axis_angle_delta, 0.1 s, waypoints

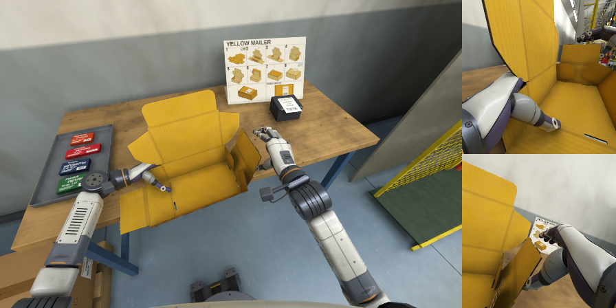R 521 -99 147, 66 40 -63, 70 -2 72, 96, tips 15 -10 123, 21 104 125, 4 104 125, -13 105 122, -27 101 104. L 517 193 31, -1 -79 -61, -79 38 -48, 87, tips 29 4 124, 21 -99 125, 4 -98 125, -12 -98 122, -28 -97 106. Base. Head -2 49. Camera 126 -4 580, 66 -2 -75, -3 -100 0

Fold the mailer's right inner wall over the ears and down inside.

right position: -1.1 1.0 -2.9; rotation: 0.76 0.34 -0.55 2.4; thumb: 0.1 0.4 0.0; index: 0.0 -0.1 0.0; middle: 0.0 0.0 0.0; ring: 0.0 0.0 0.0; little: 0.0 0.2 -0.1
left position: 0.0 -0.1 -1.2; rotation: 0.26 -0.96 -0.04 1.4; gripper: 9.5; thumb: -1.6 1.2 -0.4; index: 0.0 0.0 0.0; middle: 0.0 0.0 0.0; ring: 0.0 0.0 0.0; little: 0.0 -0.1 -0.1
base: 0.0 0.0 0.0
head: 0.2 -0.5
